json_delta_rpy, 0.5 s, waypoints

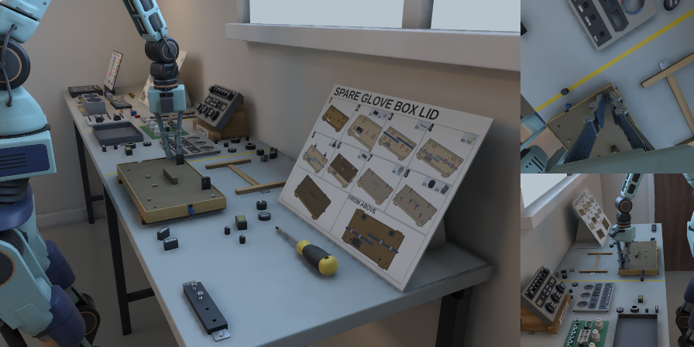R 406 106 57, 4 5 -100, 96 -28 3, 13. Base. Camera 87 -1110 422, 41 85 -33, 90 -44 -1

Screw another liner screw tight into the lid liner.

{"arm": {"position": {"x": 0.3, "y": -0.5, "z": 0.2}, "rotation": {"roll": -4.2, "pitch": -1.3, "yaw": 67.1}}, "base": {"forward": -0.3, "left": 0.3, "turn_left": 0.0}}
